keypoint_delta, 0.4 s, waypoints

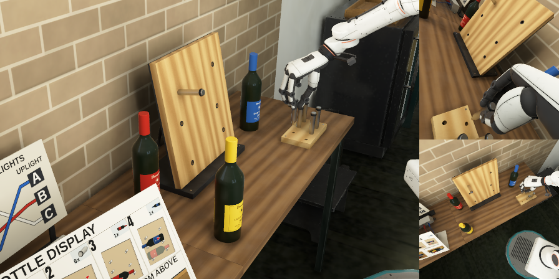R 324 756 1717, -12 99 1, -97 -11 -21, 7, tips 22 50 176, 34 76 177, 9 80 178, -14 58 83, -30 58 75. Base. Camera 897, 1 47 88, 100 -2 0

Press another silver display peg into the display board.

R483436445441485548458482541t500518494i498493497m500489495r499502496l500501497
